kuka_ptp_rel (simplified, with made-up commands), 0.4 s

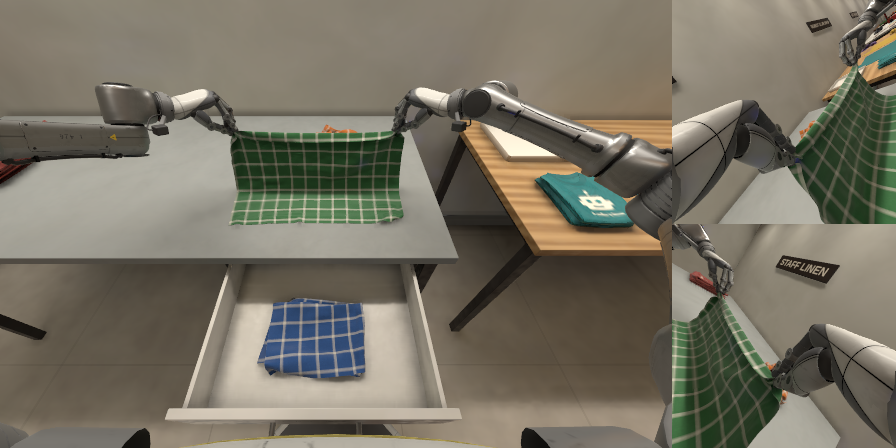R joints 64 58 -55 90 96 -28 -13, 802 -176 1011, 33 39 -86, 57 64 51, 0, tips 17 44 135, 26 54 136, 6 54 135, -11 52 131. L joints 84 70 -107 80 29 24 68, 798 294 1010, 36 -37 -86, -61 60 -52, 0, tips 17 -41 136, 25 -56 136, 6 -55 136, -11 -52 131. Torso joints 667. Base. Head 0 49. Camera 135 0 1363, 66 0 -75, 0 -100 0

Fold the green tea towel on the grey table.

R: PTP_REL {A1 -0.28, A2 -9.36, A3 0.06, A4 -15.04, A5 3.22, A6 0.26, A7 -9.94}
R: GRIP(0.3)
L: PTP_REL {A1 -4.76, A2 -10.48, A3 -0.09, A4 -15.46, A5 3.28, A6 2.81, A7 -1.25}
